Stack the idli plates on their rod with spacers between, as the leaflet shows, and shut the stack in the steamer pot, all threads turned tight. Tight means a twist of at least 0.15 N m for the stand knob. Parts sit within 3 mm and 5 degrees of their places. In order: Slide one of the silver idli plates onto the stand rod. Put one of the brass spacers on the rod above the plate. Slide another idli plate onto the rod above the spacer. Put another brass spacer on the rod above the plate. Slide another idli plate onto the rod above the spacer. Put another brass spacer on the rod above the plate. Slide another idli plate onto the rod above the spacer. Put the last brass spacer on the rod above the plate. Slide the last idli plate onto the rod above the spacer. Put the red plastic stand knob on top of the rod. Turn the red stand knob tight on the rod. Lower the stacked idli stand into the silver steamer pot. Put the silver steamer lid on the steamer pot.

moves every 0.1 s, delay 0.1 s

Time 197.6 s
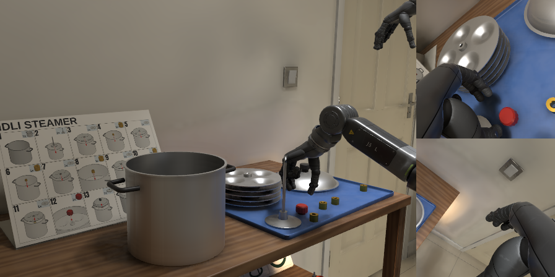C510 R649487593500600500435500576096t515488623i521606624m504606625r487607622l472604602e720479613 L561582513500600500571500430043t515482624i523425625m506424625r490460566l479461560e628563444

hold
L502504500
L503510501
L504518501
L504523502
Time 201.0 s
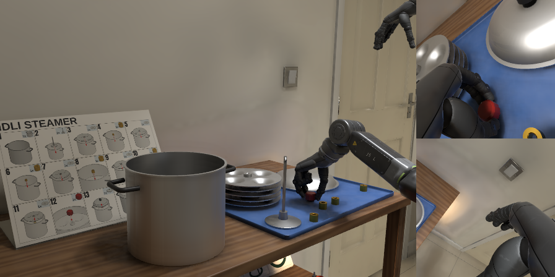C510 R648487593500600500435500576096t515488623i521606624m504606625r487607622l472604602e720479613 L574595536500600500571500429025t515473624i524434625m506433625r490457556l478459551e629572456

hold
hold
L501499500t500494499i500502500m500503499
Lt501500500i500501500m500501500
Lt500501500i500499500m500499500
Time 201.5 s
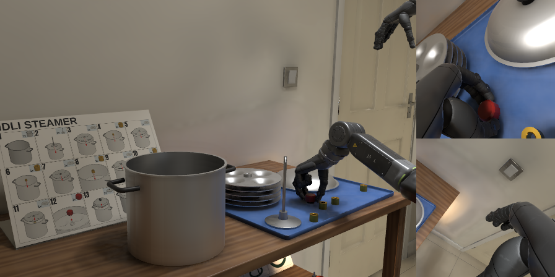C510 R649487593500600500435500576096t515488623i521606624m504606625r487607622l472604602e720479613 L574596536500600500571500430025t515474624i524434625m506432625r490457556l478458551e629572456

Lt500501500i500498500m500498500
Lt500502500i500497500m500497500
Lt500503500i500497500m500497500
Lt500505500i500495500m500496500r500502504l501502502
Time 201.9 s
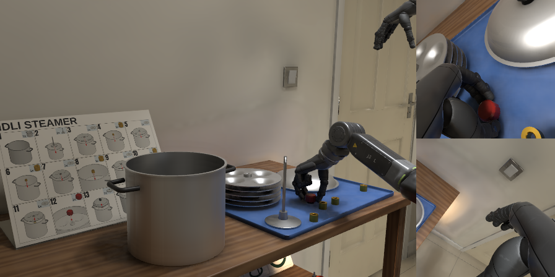C510 R649487593500600500435500576096t515488623i521606624m504606625r487607622l472604602e720479613 L574596536500600500571500430031t515476625i524431625m506430626r490457556l478458551e630572456

Lr500501503l501502503
Lt500502500r500502507l500502506
Li500499500r500501505
L501496500t500503500i500497500m500497500r500500504
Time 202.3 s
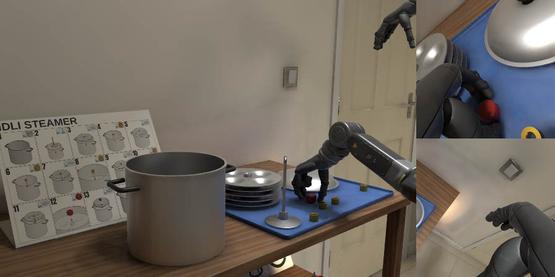C510 R649487593500600500435500576096t515488623i521606624m504606625r487607622l472604602e720479613 L574596536500600500571500430038t515480625i524427625m506426626r490459562l478461556e630572456

L501491500r500500502l501500502
L501482500r500500502
L501473500l501500502
L501471501l500500501
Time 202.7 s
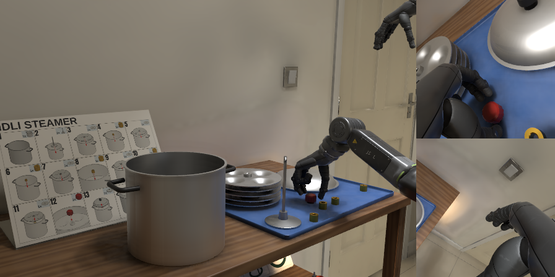C510 R648487593500600500435500576096t515488623i521606624m504606625r487607622l472604602e720479613 L574592536500600500571500430044t515483625i524424625m506424626r490459565l479461559e628571456

L501476501
L501486500r500501501
L502493500
L502497500
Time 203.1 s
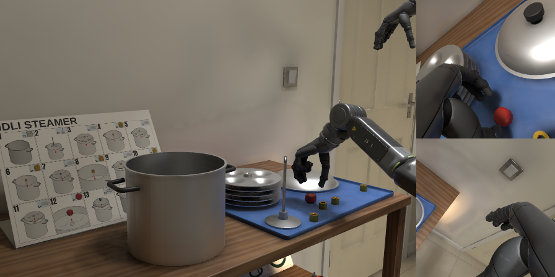C510 R649487593500600500435500576096t515488623i521606624m504606625r487607622l472604602e720479613 L574584536500600500571500430044t515483625i524424625m506423626r490460566l479461559e625568457

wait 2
Li500498501m500501499
Lt500507501i498491502m499510495
Lt499517501i495481501m499523480
Lt500524499i495476498m499529462
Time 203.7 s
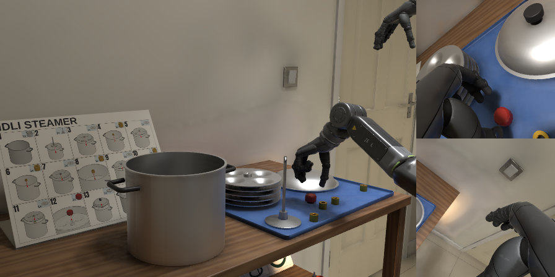C510 R649487593500600500435500576096t515488623i521606624m504606625r487607622l472604602e720479613 L574584536500600500571500430048t515487625i523418627m506431622r490460566l479461560e625568457

Lt500522498i494481497m500520459
Lm500508472
Li497497499m501501489
Lm501500496
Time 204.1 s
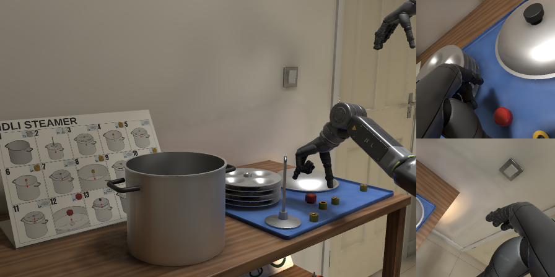C510 R649487593500600500435500576096t515488623i521606624m504606625r487607622l472604602e720479613 L574584536500600500571500430071t515511623i516395624m505456577r490460566l479461560e625568457

Li499500500
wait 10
L501492500t500496501i500501500
L501484500t500488502i500506502
L501469500501499499500t500485501i500511502
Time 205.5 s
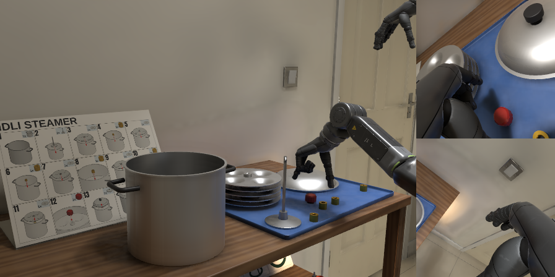C510 R648487593500600500435500576096t515488623i521606624m504606625r487607622l472604602e720479613 L574583536500600500571500430071t515511623i515395624m506456574r490460566l479461560e625568457

L501456500502499498500t500486496i500515498
L501445500503499498500t500489490i500511496
L501442500502500498500t501488483i500509490
L501439500502500497500t501491486i501510484
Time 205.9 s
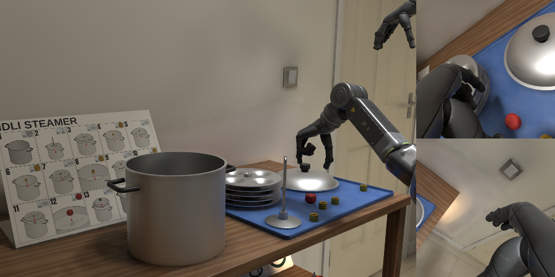C510 R648487593500600500435500576096t515488623i521606624m504606625r487607622l472604602e720479613 L574568537502600503572500430044t515493620i515412623m506456574r490460566l479461560e619562460

L501439500502499497500t501489492i501511487e477469513
L501439499503499497500t500496498i501510493e477458502
L500441496503499498500t500495499i500503498e480450490
L497443486503499497500t500500499e485450484
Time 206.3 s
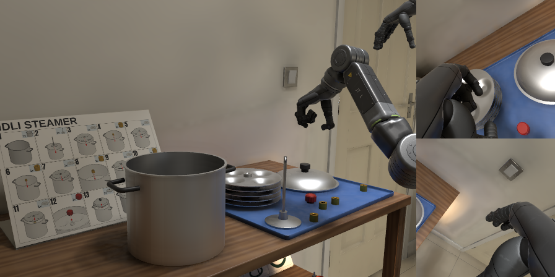C510 R648487593500600500435500576096t515488623i521606624m504606625r487607622l472604602e720479613 L574545537505600506572500431025t517480607i516425608m506456574r490460566l479461560e610549464

L495448476504499497500t500498499i500502499m500500499r500500499l500500499e493456478
L491459463504499497500t500501500i500502500m500501500l501500500e501468471
L488472453504499497500i500501500
L486488447503499497500t501496499i501505499m500500498r500499498l500500499
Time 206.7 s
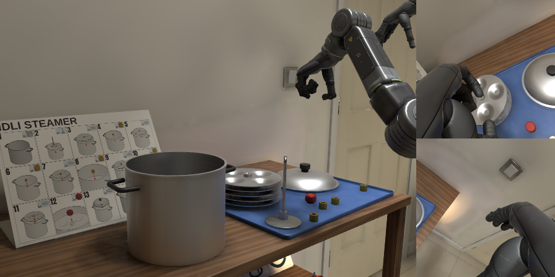C510 R648487593500600500435500576096t515488623i521606624m504606625r487607622l472604602e720479613 L572525528509599510573501432022t516479606i517428607m506456574r490460566l479461559e606532455

L485498445503499497500t500499500i500501500m500499500r500499500l500500501e515505470
L486512448503499497500t500496499i500504499m500500499r500500499l500500499e514525485
L487527454503499497500t500501501i500498501m500500501r500500501l500500501e516535490
L490542466502499497500e520538488
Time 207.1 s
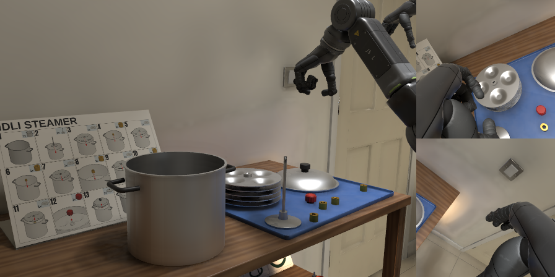C510 R649487592500600500435500576096t515488623i521606624m504606625r487607622l472604602e720479613 L566523507513598516574501433019t517477606i517431607m506456573r490459565l479461559e612533444

L495552477502499497500m500500501e522540492
L499557489502499497500
L500559496502499498500
L501560500501499498500
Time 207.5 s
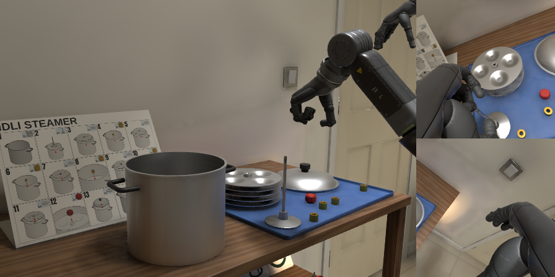C510 R649487592500600500435500576096t515488623i521606624m504606625r487607622l472604602e720479613 L563542497517597520575501434020t517478606i517429607m506456574r490459566l479461560e620549442

L501560501502499498500
L501559501502499498500
L501558500502499497500
L501554500502499498500
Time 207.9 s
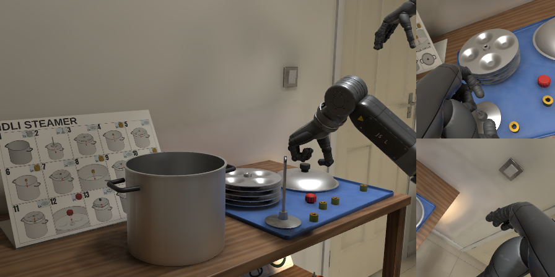C510 R649487593500600500435500576096t515488623i521606624m504606625r487607622l472604602e720479613 L563566497519595523576501435020t517478606i517429607m506456574r490459566l479461560e630564444

L501548500502499498500
L501536501
L501523501
L501510501500499500500
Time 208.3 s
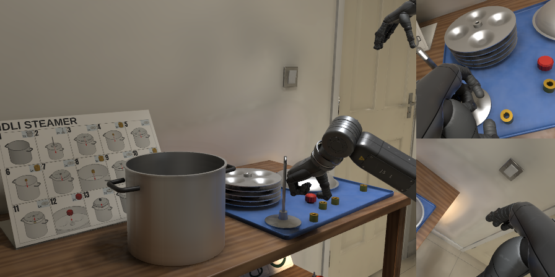C510 R649487592500600500435500576096t515488623i521606624m504606625r487607622l472604602e720479613 L564585497522594526577500436020t517478606i517429607m506456574r490459566l479461560e637572446

hold
hold
hold
L503502502500502500500
L505507504500503500500
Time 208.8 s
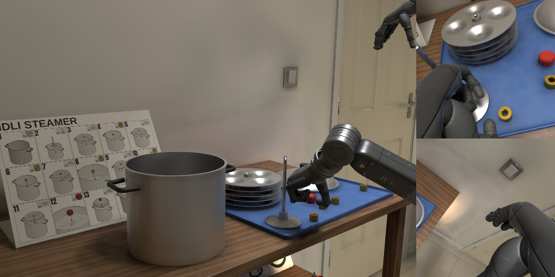C510 R649487593500600500435500576096t515488623i521606624m504606625r487607622l472604602e720479613 L564588497522594526577500436020t517478606i517429607m506456574r490459566l479461560e638573446

L509514508500505500500
L511518510500505500500
L509518509500505500500
L506516506500504500500
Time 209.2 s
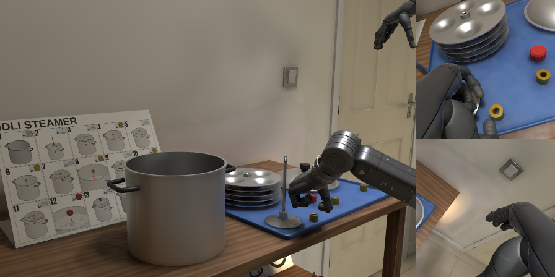C510 R649487593500600500435500576096t515488623i521606624m504606625r487607622l472604602e720479613 L566593500523594525573500432020t517478606i517429607m506456574r490459566l479461560e640575447

L504513504
L502509502
L501505501
hold
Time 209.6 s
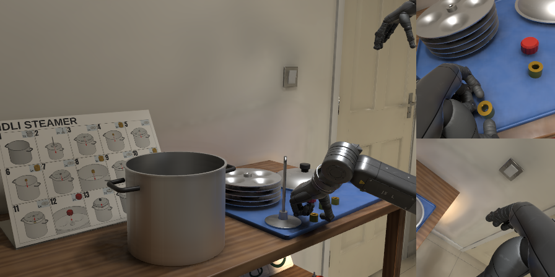C510 R649487593500600500435500576096t515488623i521606624m504606625r487607622l472604602e720479613 L568599501525594524571500429020t517478606i517429607m506456574r490459566l479461560e641577448

hold
Lt500497500i500503500
Lt501492500i501508500
Lt500494500i500501500
Lt500497499i500502499m500500499r500500499l500500499
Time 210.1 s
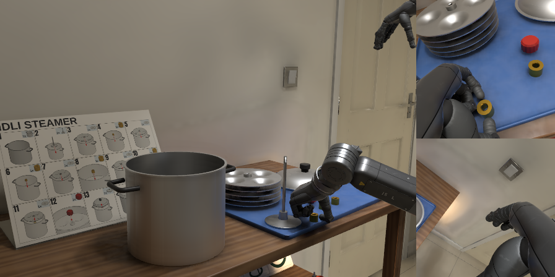C510 R649487593500600500435500576096t515488623i521606624m504606625r487607622l472604602e720479613 L568600501525594524571499429015t517475606i517432608m506456574r490459566l479461560e642577448

Lt500495498i500505498m500500497r500500497l501500497
Lt500493497i501509497
Lm500500497r500500497l501499497
Lt501493498i501507498m500500497r500500497l501500497
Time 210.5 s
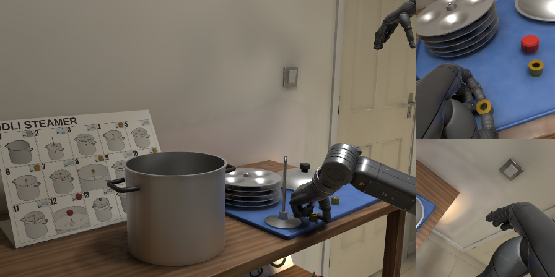C510 R649487592500600500435500576096t515488623i521606624m504606625r487607622l472604602e720479613 L568600501524594524571500430008t517470605i518436606m506456572r490460563l479461557e642577448

L501497500i501508497m500500497l500500498
L501492500t502492497m500500497r500500497l500500498
L502486501t502491497i502509497m500500497l500500498
L504484503500502501500t501491496m500500497r499499497l500499498
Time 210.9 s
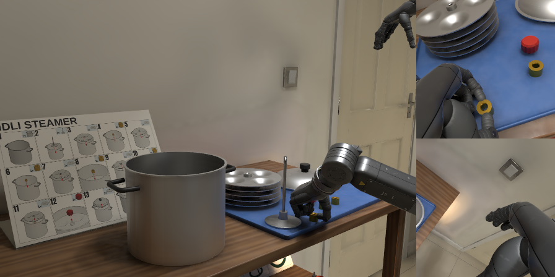C510 R649487592500600500435500576096t515488623i521606624m504606625r487607622l472604602e720479613 L568599501525594524571500430008t517469606i518436607m506456568r491460560l479461554e642577448

L507486506500505501500
L511490510500511500500i501509496m500499497l500499499
L516493515500516499500
L519495518500519500500t502491496r500499499l500499499
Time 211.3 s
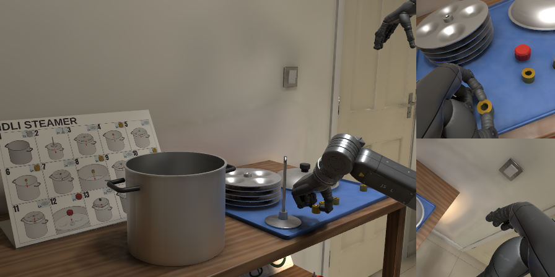C510 R649487592500600500435500576096t515488623i521606624m504606625r487607622l472604602e720479613 L570594503525594522566500425008t517469606i518437608m506456564r490459557l478460552e640575447

L521495519500520500500
L522495520501520500500
L522496520501520500500r500499499
L522496520500521500500
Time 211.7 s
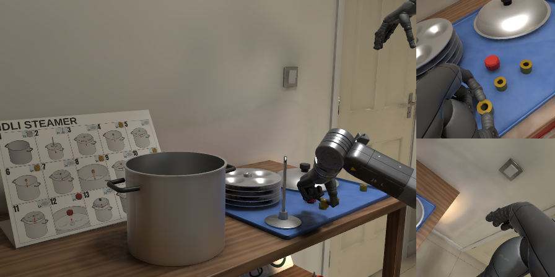C510 R649487593500600500435500576096t515488623i521606624m504606625r487607622l472604602e720479613 L578593510531594515544500410008t517469606i518437608m506455563r490458557l478459551e636574449

L522495519500521500500
L522495520500521500500
L522496520500520499500
L522497520500520499500
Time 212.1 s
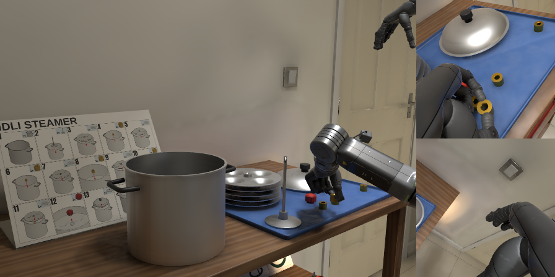C510 R649487593500600500435500576096t515488623i521606624m504606625r487607622l472604602e720479613 L586592518533594506517500401008t517469606i518437608m506455563r490457556l478459551e632572452

L522498520500520500500e488496511
L522501520501521500500e487493509
L521504518500521500500e488494510
L520507517500520500500e489494511
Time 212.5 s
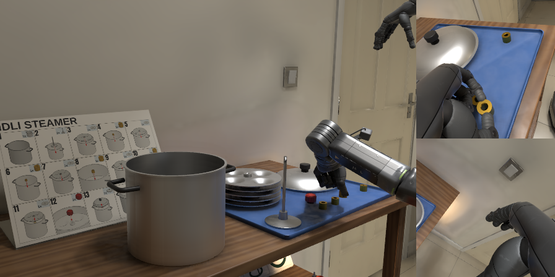C510 R649487593500600500435500576096t515488623i521606624m504606625r487607622l472604602e720479613 L594592526534594496488500401008t517469606i518437608m506455563r490457556l478459551e627570457

L520509517500519500500e490494511
L516508513501516500500e492495510
L511507509501511500500
L507507505500506500500
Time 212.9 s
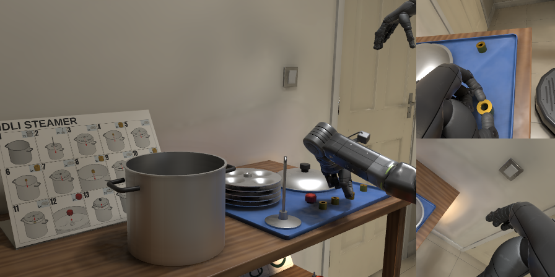C510 R648487593500600500435500576096t515488623i521606624m504606625r487607622l472604602e720479613 L601595532532594487463500407008t517469606i518437608m506455563r490457556l478459551e623568461

L504507503
L503508501
L502507500
L502504500
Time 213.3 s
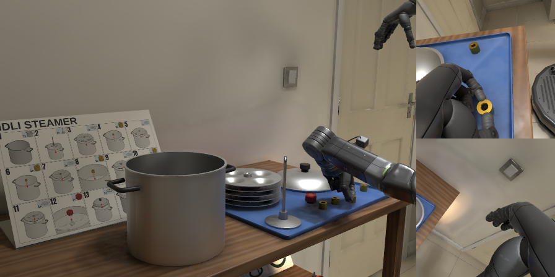C510 R648487593500600500435500576096t515488623i521606624m504606625r487607622l472604602e720479613 L603598533531594485458500409008t517469606i518437608m506455563r490457556l478459551e623569463

hold
hold
Lt501496498i501505498
Lt500499500i500501500
Lt500501500i500499500
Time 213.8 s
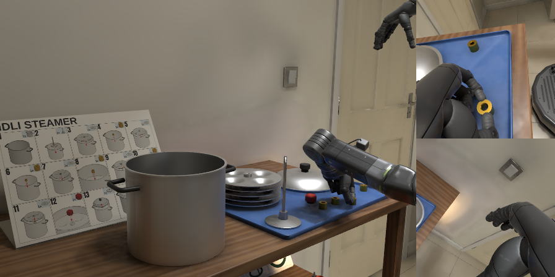C510 R649487593500600500435500576096t515488623i521606624m504606625r487607622l472604602e720479613 L603600533531594485458500409008t517469606i518437608m506455563r490457556l478459551e624569463

Lt500502500i500498500
Lt500503500i500498500
Lt500503500i500497500
Lt499503500
